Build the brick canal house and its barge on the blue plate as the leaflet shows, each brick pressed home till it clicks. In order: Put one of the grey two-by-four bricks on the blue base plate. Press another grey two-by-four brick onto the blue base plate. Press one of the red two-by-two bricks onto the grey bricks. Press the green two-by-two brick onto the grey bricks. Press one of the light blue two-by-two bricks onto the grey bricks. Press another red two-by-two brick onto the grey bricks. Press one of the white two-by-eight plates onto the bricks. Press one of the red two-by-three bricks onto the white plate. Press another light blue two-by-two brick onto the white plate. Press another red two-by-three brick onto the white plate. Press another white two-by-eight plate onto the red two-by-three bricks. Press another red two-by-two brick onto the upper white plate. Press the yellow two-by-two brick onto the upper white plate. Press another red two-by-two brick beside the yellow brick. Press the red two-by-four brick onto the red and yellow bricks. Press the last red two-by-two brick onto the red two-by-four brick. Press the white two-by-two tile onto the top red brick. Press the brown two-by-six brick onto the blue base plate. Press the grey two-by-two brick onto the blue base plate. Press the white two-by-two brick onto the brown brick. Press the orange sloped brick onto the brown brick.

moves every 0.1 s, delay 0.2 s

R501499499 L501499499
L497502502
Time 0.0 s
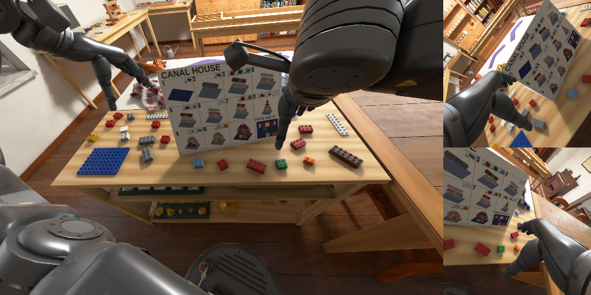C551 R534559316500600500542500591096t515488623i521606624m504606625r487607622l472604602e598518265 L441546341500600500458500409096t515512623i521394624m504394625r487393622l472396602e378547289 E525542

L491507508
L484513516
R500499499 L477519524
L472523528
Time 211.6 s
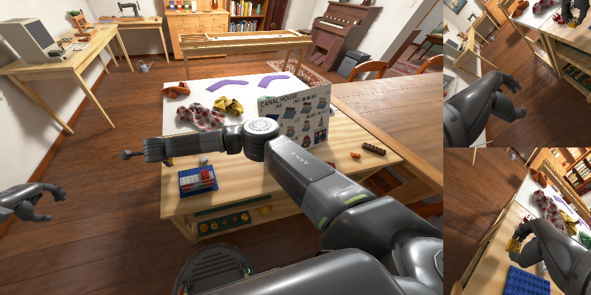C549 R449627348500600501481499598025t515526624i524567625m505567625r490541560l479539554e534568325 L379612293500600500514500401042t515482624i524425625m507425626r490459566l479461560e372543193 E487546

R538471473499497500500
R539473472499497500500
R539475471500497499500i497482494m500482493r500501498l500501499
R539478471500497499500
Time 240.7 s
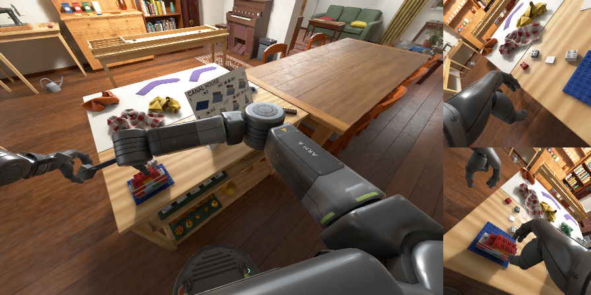C549 R441606327500600501441499581040t515518624i523573625m506573625r490542558l479540553e537558327 L379617331501600500524500403054t515488624i524419625m507419626r490459566l479461560e368562234 E487546

R554503517499504500500r500499505l501500502 L500507551501496501500e516512548
R553503517499504500500r500499503 L500508550501496501500
R554503517500505500500r500500501 L499510549501496501500
R554503517500505499500r500500501l500500502 L500514542501496501500
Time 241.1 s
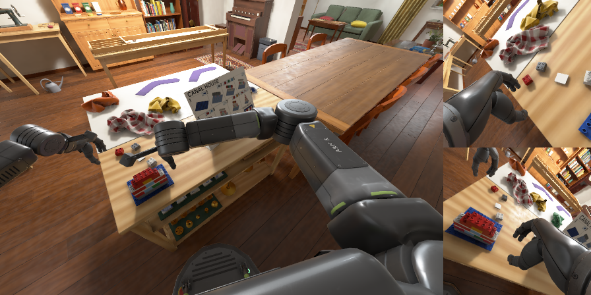C549 R463607334499600500446500584041t515518624i524575626m506574625r490540565l479539557e558559329 L378621353500600499530499405054t515488624i524419625m507419626r490459566l479461560e375567255 E487546

R555503517500504499500 L500518533501497501500
R553503517500504500500l500500502 L500516518
R553503517500505500500 L499513506
R553503517500505500500 L499508500
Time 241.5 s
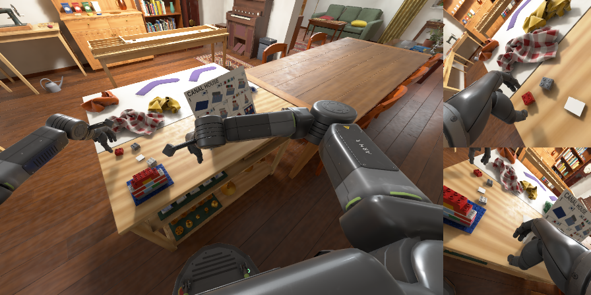C549 R489609342500600500452500588041t515518624i524575626m506575625r490540566l479539559e581559325 L378628370500600499534499406054t515488624i524419625m507419626r490459566l479461560e384571269 E487546

R553503517500504500500 L500505499
R551503516500504500500
R545503514500504500500 L500499499500499500500
R535502511500503499500
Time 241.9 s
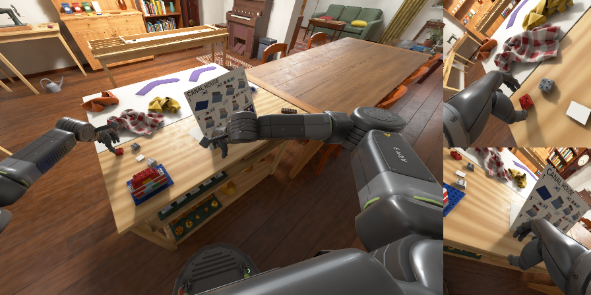C549 R508610349499600500458499591041t515518624i524575626m506575625r490540566l479539560e601559316 L378631371500600500534500406054t515488624i524419625m507419626r490459566l479461560e385572270 E487546

R524501508500502499500
R512500504 L500499500
hold
hold
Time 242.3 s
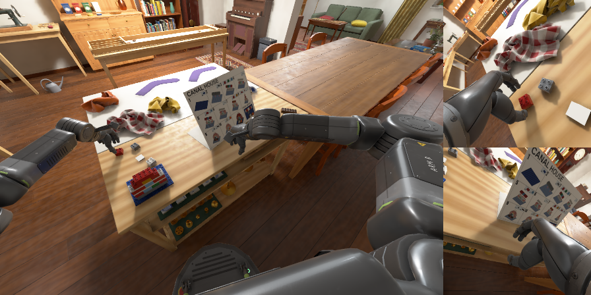C549 R522611353500600500461500592041t515518624i524575626m506575625r490540566l479539560e608558311 L378631371500600500535500406054t515488624i524419625m507419626r490459566l479461560e384572270 E487546

hold
hold
hold
R499499498 L501497498
hold
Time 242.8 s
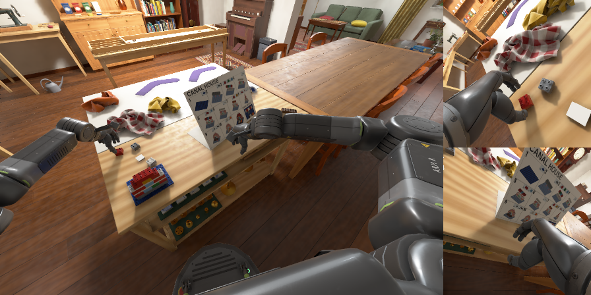C549 R522611353500600500461500592041t515518624i524575626m506575625r490540566l479539560e608558311 L378631371500600500535500406054t515488624i524419625m507419626r490459566l479461560e385572270 E487546

L501498498
hold
hold
L499507499t500496500i500502500m500503500
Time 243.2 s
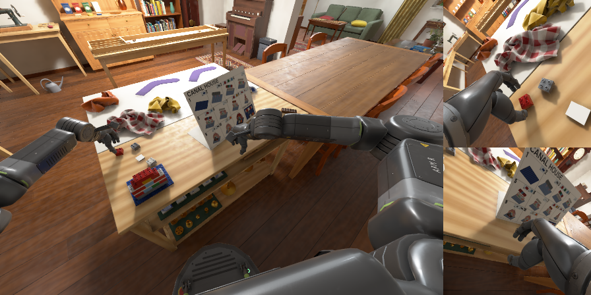C549 R521611353500600500461500592041t515518624i524575626m506575625r490540566l479539560e608558311 L378631370500600500535500406054t515488624i524419625m507419626r490459566l479461560e384572269 E487546

L498514499t500493500i500505500m500506500
L499517499
L500515499t500495500i500505500m500506500
L500510499t500496500i500505500m500506500
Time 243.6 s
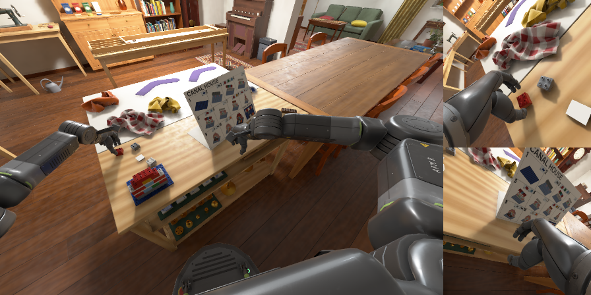C549 R521611353500600500461500592041t515518624i524575626m506575625r490540566l479539560e608558311 L377636370500600500535500406044t515482624i524423625m507424626r490459566l479461560e385574270 E487546

L500505499t500496500m500506500
Lt500496500i500504500m500506500
L501500499t500496500i500504500m500506500
Lt500496500i500504500m500506500
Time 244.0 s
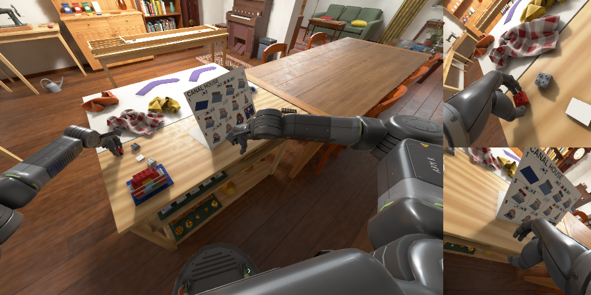C549 R521611353500600500461500592041t515518624i524575626m506575625r490540566l479539560e608558311 L377639370500600500535500406033t515478624i524429625m507431626r490459566l479461560e386576270 E487546

Lt500501500i500504500m500501499
Lt500501500i500504500
Li500505500
L500499499t501490499i499502500m499505499
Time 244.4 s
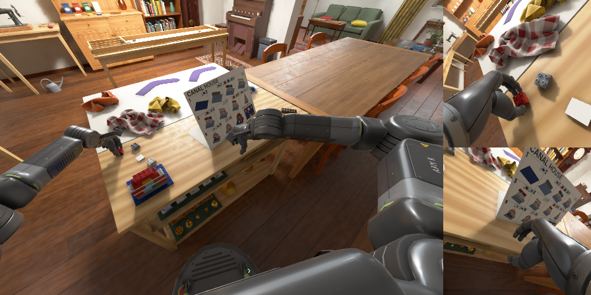C549 R521611353500600500461500592041t515518624i524575626m506575625r490540566l479539560e608558311 L377639370500600500535500406030t515478625i524433625m507433625r490459566l479461560e386576270 E487546

Lt502476494i498507498m499511497r500500497l500500498
L500497499t504464487i498514495m499516494
L500488499t504463485i498517494m499518492r500500497l500500497
L502476498t503464485i498519493m499520491r500500497e493487497
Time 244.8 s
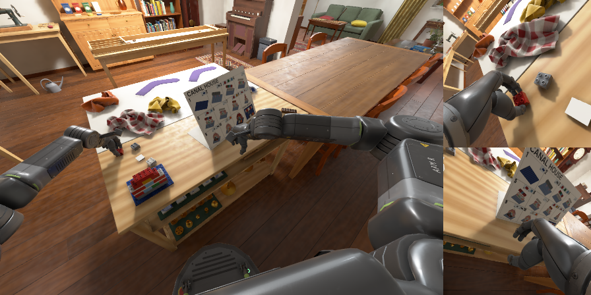C549 R521611353500600500461500592041t515518624i524575626m506575625r490540566l479539560e608558311 L377639370500600500535500406026t515475624i524434625m506434625r490459563l479461558e386576270 E487546

L510466491500499500500l501500498
L521463482500497500500r500500497l501499498
L531466474500496500500r500500497l501499498
L537471468500495500500
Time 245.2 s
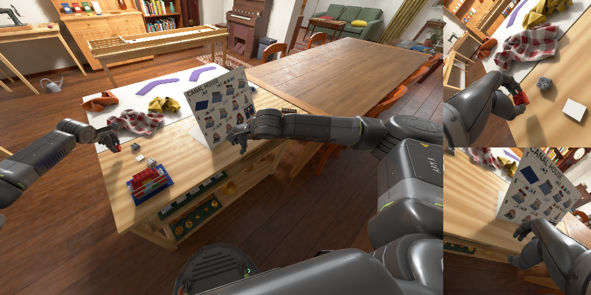C549 R521611353500600500461500592041t515518624i524575626m506575625r490540566l479539560e608558311 L382627367500600500537500407025t515475624i524434625m505435625r491460561l479460555e381570266 E487546

L539475466500494499500i497518494r499499497l500500498
L540477466500494499500
L541478466499495500500l500500498e494492492
L542479465499495500500
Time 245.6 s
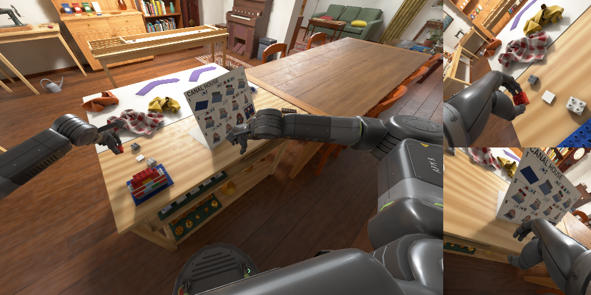C549 R521611353500600500461500592041t515518624i524575626m506575625r490540566l479539560e608558311 L397616353500600501544501410025t515475624i524434625m505435625r490459558l479460553e376567258 E487546

L541478465499494500500
L542478464499494499500r500499499l500499499
L542479465499494499500
L541482466499494500500
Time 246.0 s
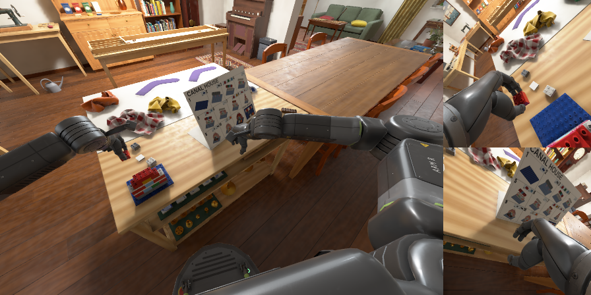C549 R521611353500600500461500592041t515518624i524575626m506575625r490540566l479539560e608558311 L417606337500600501553501415025t515475624i524434625m505435625r490458556l478459551e375565257 E487546

L538489468499495500500e508499516
L533498472499496500500e509501515
L521507482
L509512493
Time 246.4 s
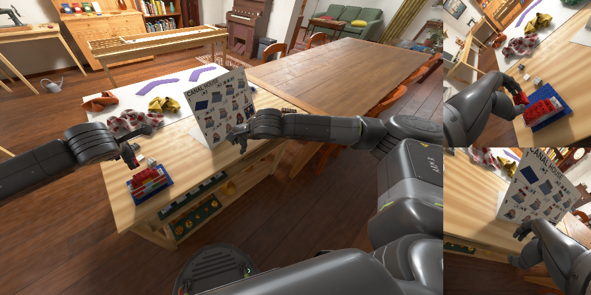C549 R521611353500600500461500592041t515518624i524575626m506575625r490540566l479539560e608558311 L430603326500600501558501419025t515475624i524434625m505435625r490458556l478458551e378565263 E487546

R500499499 L502511498
L500506499
hold
hold
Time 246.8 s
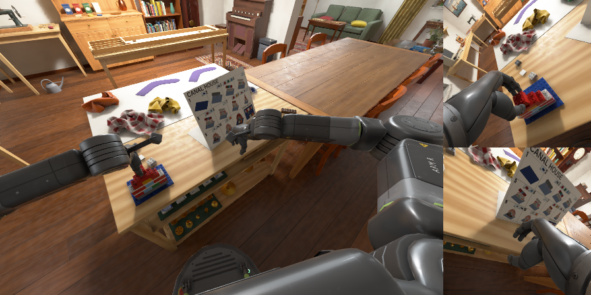C549 R521612353500600500461500592041t515518624i524575626m506575625r490540566l479539560e608558311 L432608324500600500558500419025t515475624i524434625m505435625r490458556l478458551e379568264 E487546

hold
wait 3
L501501499
L501502499t502464486r500499500
L501503499
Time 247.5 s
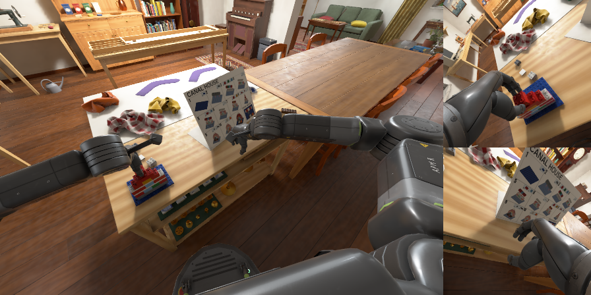C549 R521612353500600500461500592041t515518624i524575626m506575625r490540566l479539560e608558311 L432608324500600500558500419025t515475624i524434625m505435625r490458556l478458551e379568264 E487546

L501502499
L501503499
L500504499
L500506499
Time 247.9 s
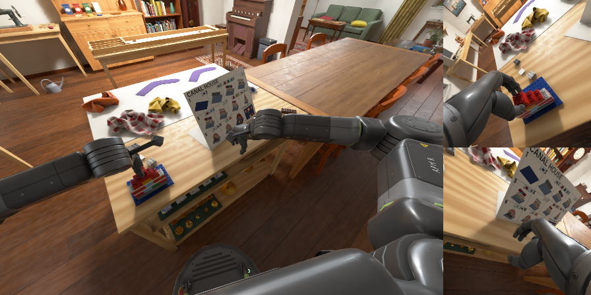C549 R521612353500600500461500592041t515518624i524575626m506575625r490540566l479539560e608558311 L433610324500600500558500419025t513475624i524435625m505435625r490457556l478458551e379569264 E487546

L500510499
L499512499
L500512499
L500511499
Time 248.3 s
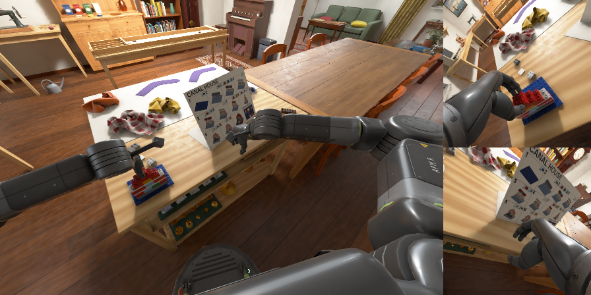C549 R521612354500600500461500592041t515518624i524575626m506575625r490540566l479539560e608558311 L432611325500600501559501419025t514475624i523435625m505435625r490457556l478458551e379570264 E487546

Lt505463485i498517494m500518492
hold
hold
L500505499t502480495i499509498m500509497
L501501499t500499500i500500501m500500501
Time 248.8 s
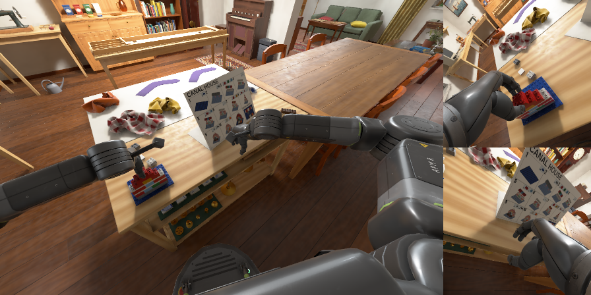C549 R521612354500600501461500592041t515518624i524575626m506575625r490540566l479539560e608558312 L432611325500600501559501419025t514475624i523435625m505435625r490457556l478458551e379570264 E487546

L501500499t500501500i500499500m500499500
L501499499t500501500i500499500m500499500
L500496499t500501499i500498499m500498499
L500491499t500502500i500498500m500498500
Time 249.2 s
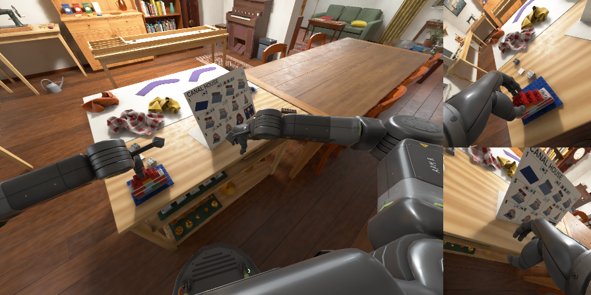C549 R521612353500600500461500592041t515518624i524575626m506575625r490540566l479539560e608558311 L433611324500600500558500419030t514478625i523433626m505433625r490457556l478458551e379570264 E487546

L500486499t501506500i500493500m500493500r500501502l500501501
L500485499t501504500i500494500r500502506l501502505
L500490499t501501500i500496500m501496500r500501505l500501504
Lr500501503l500501502
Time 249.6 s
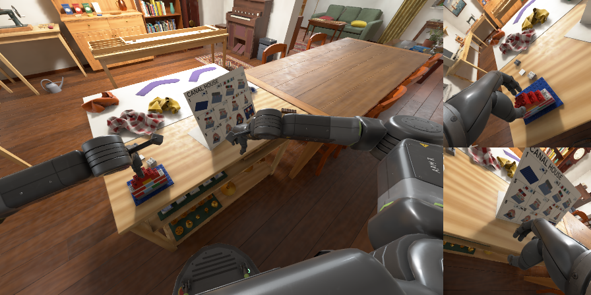C549 R521611353500600500461500592041t515518624i524575626m506575625r490540566l479539560e608558311 L433606324500600500558500419040t514482624i523427625m505427625r490459559l478460553e379568264 E487546

L500499499r500500502l500500502
Lr500500502
Lr500500502
Lt500503501i499495501m500504498r500500502l500500502
Lt500512502i497485502m499517488r500500502
Lt500523500i495475500m499529468
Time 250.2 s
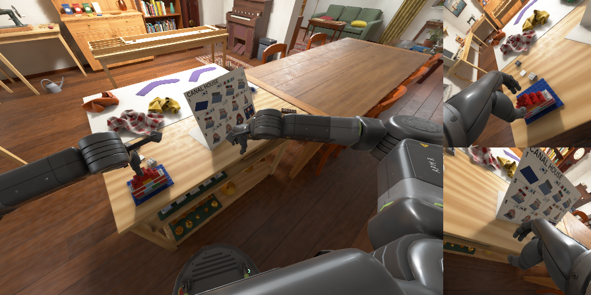C549 R521612353500600500461500592041t515518624i524575626m506575625r490540566l479539560e608558311 L433606324500600500558500419041t515482625i523425626m506427625r490459564l478460557e379568264 E487546

Lt500526498i494476497m500523459r500501501l501500501
Lt501519497i495484496m501511465r500501501
Lm501503485
Lm500501494
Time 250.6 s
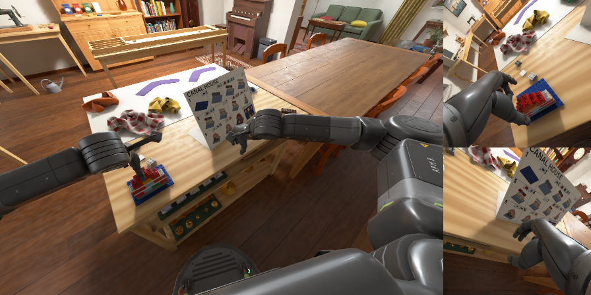C549 R521612353500600500461500592041t515518624i524575626m506575625r490540566l479539560e608558311 L433606324500600500558500419070t515511624i516395624m506456579r490460566l479460559e379568264 E487546

Li499500500m500500497
hold
Lt500499500i500505501
L497496504501499500500t500494502i500513502
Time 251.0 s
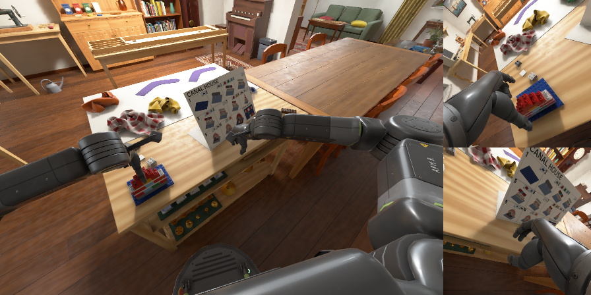C549 R521612353500600500461500592041t515518624i524575626m506575625r490540566l479539560e608558311 L433606324500600500558500419072t515512623i515395624m506457575r490460566l479460559e379568264 E487546

L491492511501497500500t500489501i500516497
L482491523500495500500t500486500i500514493e500491504
L475493534500493500500t500489497i500512486
L471496540500492500500t500491493i501510486
L469498541500492500500t500489486i500504492
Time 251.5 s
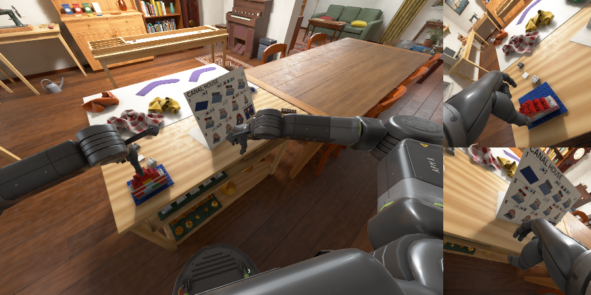C549 R521611353500600500461500592041t515518624i524575626m506575625r490540566l479539560e608558311 L427603332500600500563500422048t516499624i515415620m506457575r490460566l479460559e380565266 E487546

L468503541501491500500t500489485i500503496
L470508540501491500500t499495491e510500514
L473519536501492500500t500498498i500500499e511504514
L477530531501493500500t500495499i501506498m500500498r500500499l500500499e512510512
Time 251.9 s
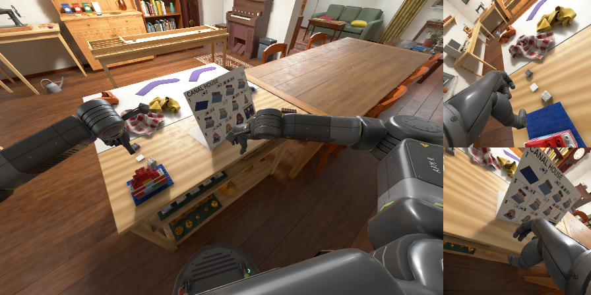C549 R521611353500600500461500592041t515518624i524575626m506575625r490540566l479539560e608558311 L413604351500600499573499432030t516485608i516423608m506457575r490460566l479460559e383565271 E487546

L483542522501495500500t500498498i500500499m500500499r499500500l500501501e512517509
L490548513i500499500e510520504
L496549505501499501500m500500501r500500501l500500501e508521501
L499544501e507519500
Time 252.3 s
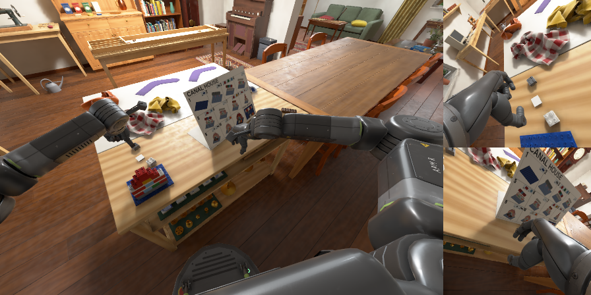C549 R521611353500600500461500592041t515518624i524575626m506575625r490540566l479539560e608558311 L405621361501600499578499437027t516482607i516424607m506457574r490460566l479461560e388570275 E487546

L500534499
L501521499
L501511499
L500506499
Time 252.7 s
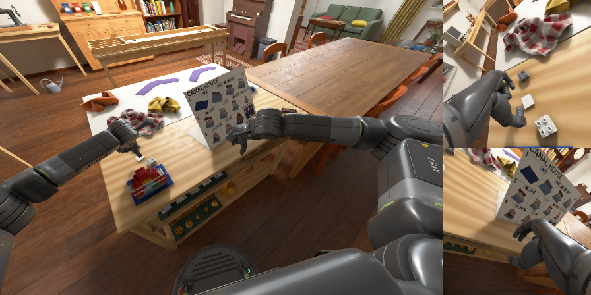C549 R521611353500600500461500592041t515518624i524575626m506575625r490540566l479539560e608558311 L405635362500600500578500438028t516483606i516423607m506457574r490460566l479461560e391577275 E487546

hold
hold
hold
L500505498
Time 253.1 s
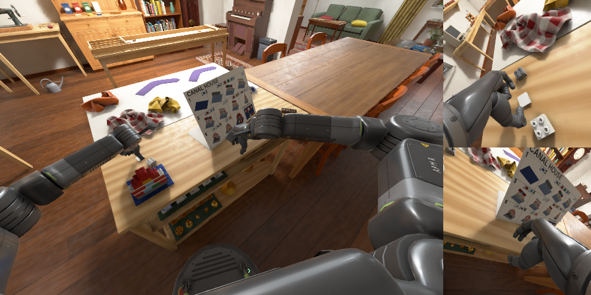C549 R521611353500600500461500592041t515518624i524575626m506575625r490540566l479539560e608558311 L405637362500600500578500438028t516483606i516423607m506457574r490460566l479461560e391578275 E487546

L500512498
L501515498
L501513499
L501510499
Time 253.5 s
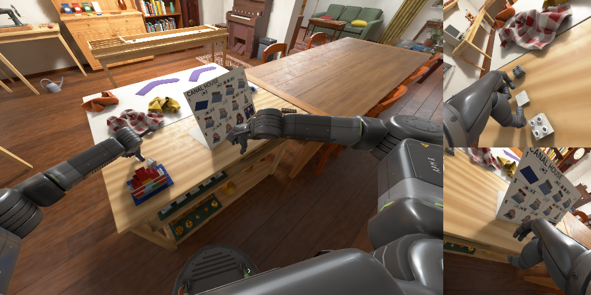C549 R521611353500600500461500592041t515518624i524575626m506575625r490540566l479539560e608558311 L405642362500600500578500438028t516483606i516423607m506457574r490460566l479461560e392580274 E487546

L500508499
L500505499
L500503499
hold
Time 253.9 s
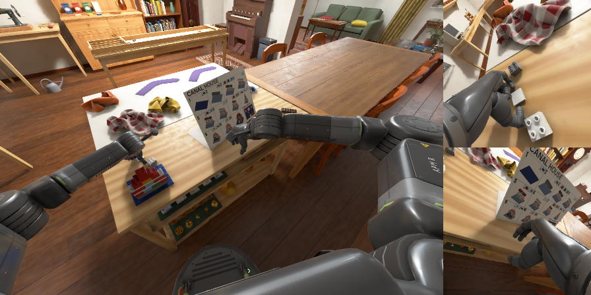C549 R521611353500600500461500592041t515518624i524575626m506575625r490540566l479539560e608558311 L405646362500600500578500438028t516483606i516423607m506457574r490460566l479461560e393581274 E487546

Lt501500500
hold
Li500500501
Lt501497500i500502501
Lt501495500i500505501
hold
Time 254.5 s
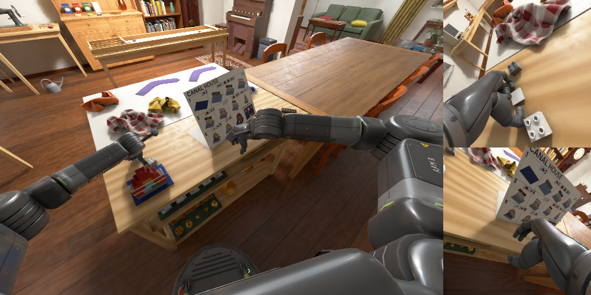C549 R521611353500600500461500592041t515518624i524575626m506575625r490540566l479539560e608558311 L405646362500600500578500438026t516481606i516424607m506457574r490460566l479461560e393582275 E487546

Lt500497500i500505500
Li500505500
Lt500499500i500505500
Lt500504500i501505500
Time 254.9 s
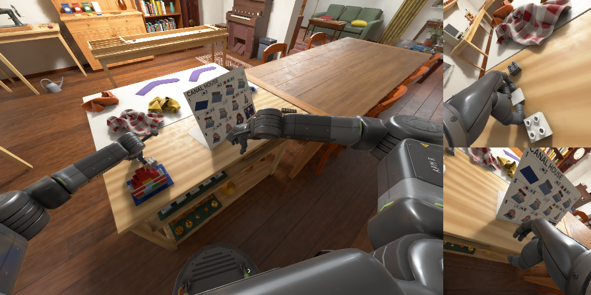C549 R521611353500600500461500592041t515518624i524575626m506575625r490540566l479539560e608558311 L405646362500600500578500438020t517477606i517429607m506457574r490460566l479461560e393582274 E487546

Li501504500
Li501504501
Li500504501
Li500504500
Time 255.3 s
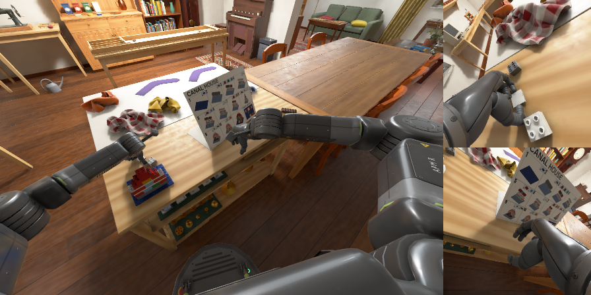C549 R521611353500600500461500592041t515518624i524575626m506575625r490540566l479539560e608558311 L405646362500600500578500438020t516481606i518435607m506457574r490460566l479461560e393582274 E487546

Li500505500
Lt500499500i500501500
Lt500496499i500502499m500500499r500500498l500500499
Lt500495499m500500497r500500497l501500497
Li500503499r500500497
